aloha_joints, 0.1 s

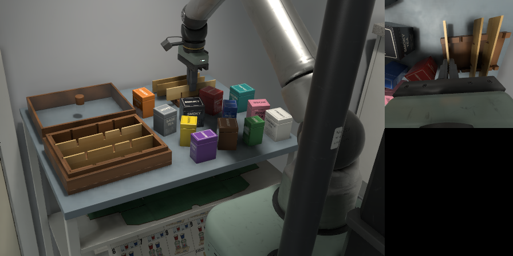R joints 0 47 -8 79 7 54 -100, 653 -59 55, 0 0 -100, 100 0 0, 3. Torso joints 475. Base. Camera -416 553 620, 75 -44 -50, -48 -88 4
[0.008, 0.818, -0.141, 1.384, 0.127, 0.947, -1.751, 0.03, 0.475, 0.000, 0.000, 0.000]

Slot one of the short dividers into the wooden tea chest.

[0.005, 0.770, -0.144, 1.363, 0.117, 1.015, -1.735, 0.00, 0.475, 0.000, 0.000, 0.000]
